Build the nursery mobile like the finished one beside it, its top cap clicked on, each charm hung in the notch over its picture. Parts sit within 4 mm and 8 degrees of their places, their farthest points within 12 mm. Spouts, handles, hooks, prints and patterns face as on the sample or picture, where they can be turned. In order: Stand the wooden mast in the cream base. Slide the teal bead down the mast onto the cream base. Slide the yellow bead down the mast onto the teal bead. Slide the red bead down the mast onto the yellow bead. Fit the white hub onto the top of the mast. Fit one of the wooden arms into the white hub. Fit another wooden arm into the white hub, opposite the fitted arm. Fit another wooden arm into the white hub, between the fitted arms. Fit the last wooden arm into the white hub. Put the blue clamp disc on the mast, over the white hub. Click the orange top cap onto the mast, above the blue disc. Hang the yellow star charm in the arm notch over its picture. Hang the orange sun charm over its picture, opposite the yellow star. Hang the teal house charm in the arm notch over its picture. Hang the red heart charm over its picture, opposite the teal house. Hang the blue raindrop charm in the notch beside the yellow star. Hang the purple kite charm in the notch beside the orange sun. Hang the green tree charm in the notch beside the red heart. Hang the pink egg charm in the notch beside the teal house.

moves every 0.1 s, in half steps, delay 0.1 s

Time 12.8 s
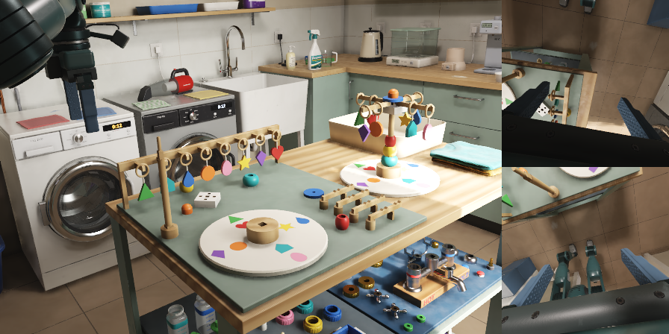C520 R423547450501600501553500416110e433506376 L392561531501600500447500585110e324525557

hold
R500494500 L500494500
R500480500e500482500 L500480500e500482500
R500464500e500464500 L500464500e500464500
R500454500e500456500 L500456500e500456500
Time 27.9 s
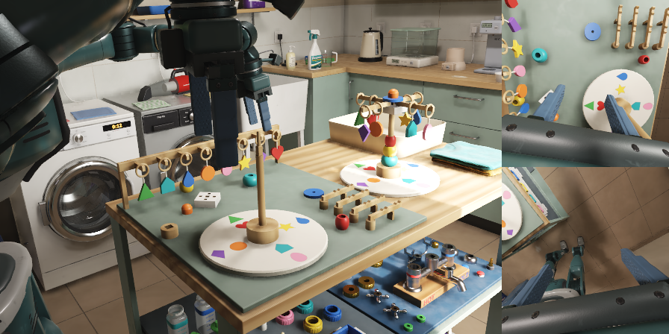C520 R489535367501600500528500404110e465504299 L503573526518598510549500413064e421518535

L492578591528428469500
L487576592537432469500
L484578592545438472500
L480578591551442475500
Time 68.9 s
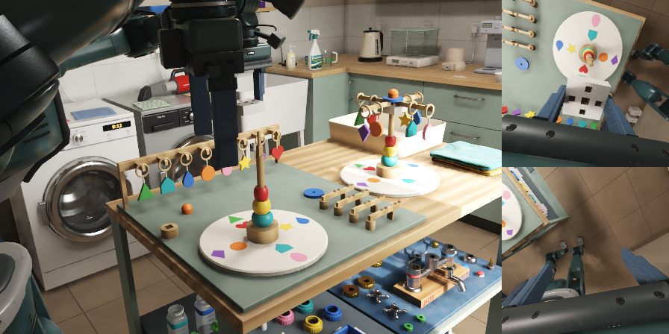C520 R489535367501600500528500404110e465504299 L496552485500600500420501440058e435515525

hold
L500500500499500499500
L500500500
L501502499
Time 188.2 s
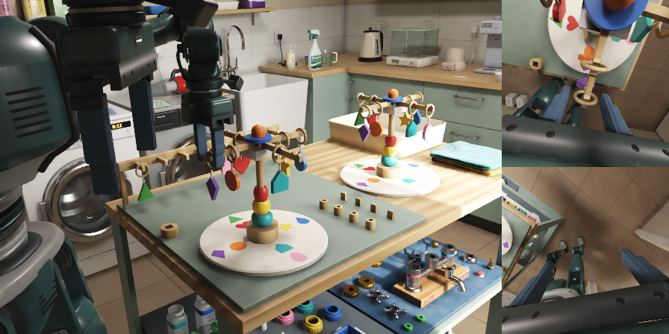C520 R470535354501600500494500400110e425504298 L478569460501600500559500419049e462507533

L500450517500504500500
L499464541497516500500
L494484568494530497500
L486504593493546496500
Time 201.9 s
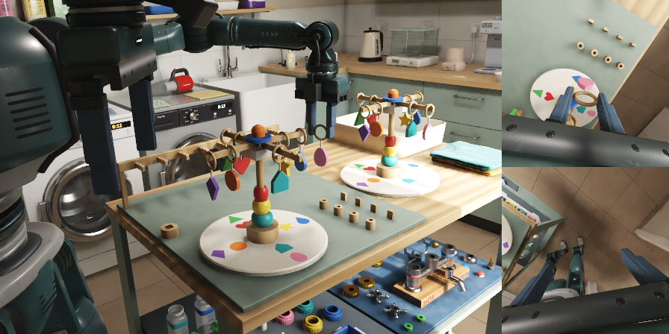C520 R470535354501600500494500400110e425504298 L539571496501600500563499423038e470514525

L525484407500586500500e537488432
L518486402500586500500
L510488402499584499500
L499494402499584499500
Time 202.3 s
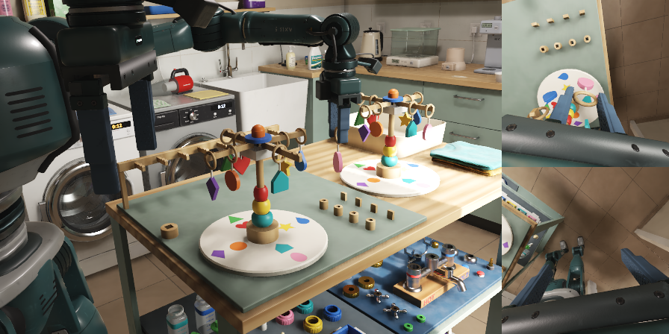C520 R470535354501600500494500400110e425504298 L543568477501600500511500401038e475512514

L489498401500586500500
L479502400500586500500
L465506405500582500500
L450508417500576500500
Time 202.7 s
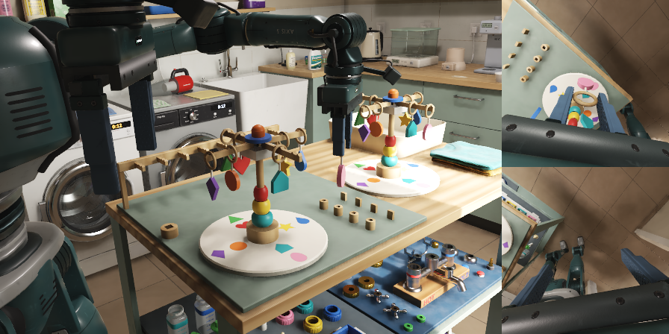C520 R470535354501600500494500400110e425504298 L538568453501600500443500418038e480513501

L441510443497560500500
L439510473497540500500
L449506503500520500500
L462502518
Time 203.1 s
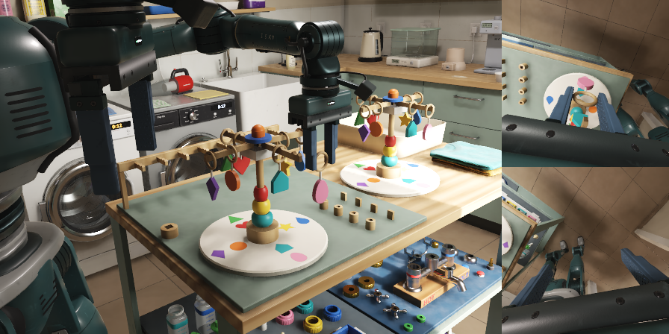C520 R470535354501600500494500400110e425504298 L526570446501600499419501441038e479513505

L479502516
L492502506
hold
hold
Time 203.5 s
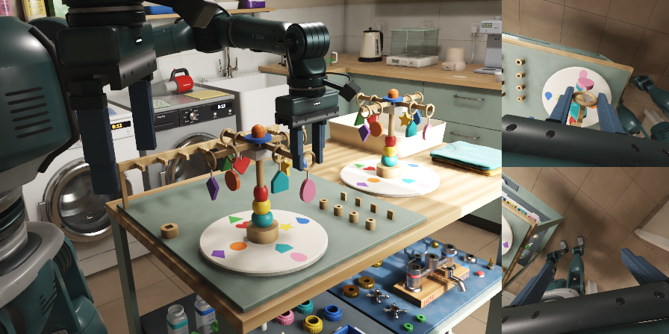C520 R470535354501600500494500400110e425504298 L523570448501600499419501441038e478513508

L496500510
L489502517
L482500527
L476500533
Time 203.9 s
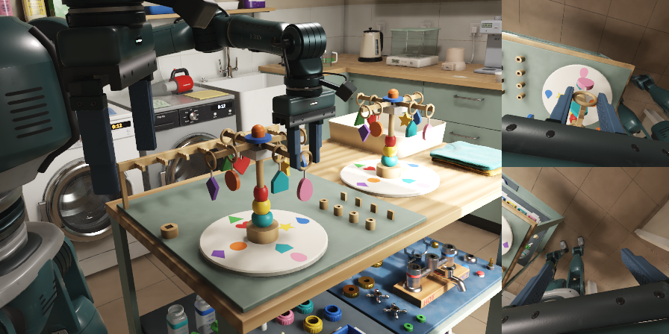C520 R470535354501600500494500400110e425504298 L521571451501600500419501441038e476513512

L483506523
L494510508
L500508500
hold
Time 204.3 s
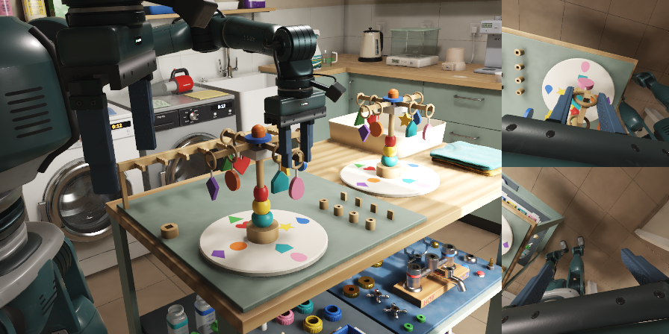C520 R470535354501600500494500400110e425504298 L519572454501600500419500441038e475513516

hold
hold
L501500499500500500511
hold
L500500500
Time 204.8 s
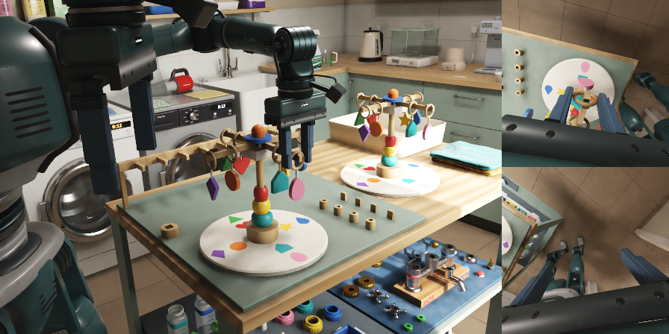C520 R470535354501600500494500400110e425504298 L519572454501600500419501441048e475513515

hold
hold
hold
hold
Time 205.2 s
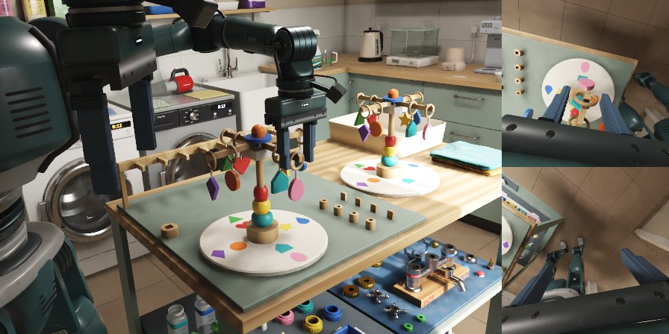C520 R470535354501600500494500400110e425504298 L519572454501600500419501441049e475513515

L500478500500500500512
L500456503
L501448507
L504452518
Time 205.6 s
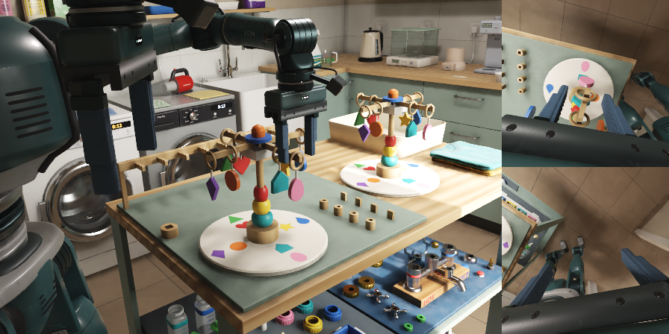C520 R470535354501600500494500400110e425504298 L519566454501600500419501441061e474510516

L513456547e483476523
L521462578
L527470600
L527478612
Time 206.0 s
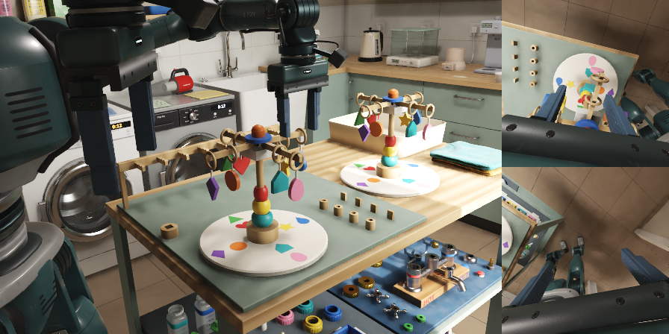C520 R470535354501600500494500400110e425505298 L521558464501600500419501441061e471507520

L530484617
L530488617501500501500
L530490617
L530492615
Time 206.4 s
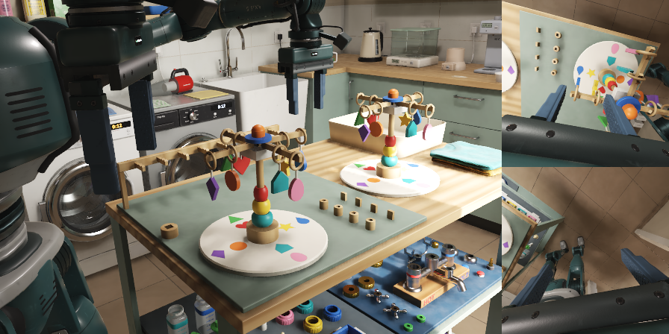C520 R470535354501600500494500400110e425504298 L528554489501600499419500441061e465508530

L528492610
L526490602
L520490579
L514492554
